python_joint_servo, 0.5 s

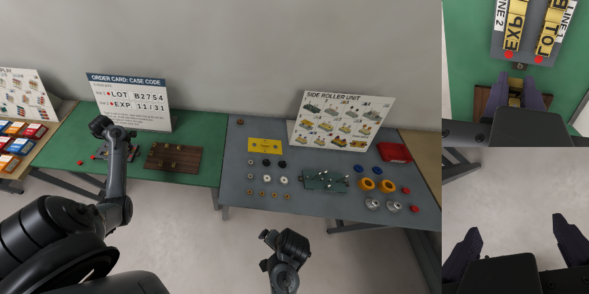R joints -1 10 -36 114 24 -109 13, 350 -100 922, 0 0 -100, 0 -100 0, 94. L joints -2 19 54 92 50 -109 24, 214 681 946, 6 3 -100, 81 59 7, 21. Torso joints 548. Base. Head 42 59. Camera 211 46 1666, 39 35 -85, 67 -74 0
right.servo_j([-0.026, 0.180, -0.624, 1.995, 0.423, -1.894, 0.232])
right.gripper.move(0.094)
left.servo_j([-0.033, 0.331, 0.936, 1.609, 0.865, -1.905, 0.421])
left.gripper.move(0.021)
torso.move(0.548)
base.move(0.000, 0.000, 0.000)
head.move(0.734, 1.021)

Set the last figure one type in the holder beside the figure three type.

right.servo_j([-0.025, 0.180, -0.625, 1.995, 0.423, -1.895, 0.233])
left.servo_j([0.106, 0.500, 1.315, 1.255, 0.711, -1.715, 0.144])
left.gripper.move(0.000)
head.move(0.731, 1.022)
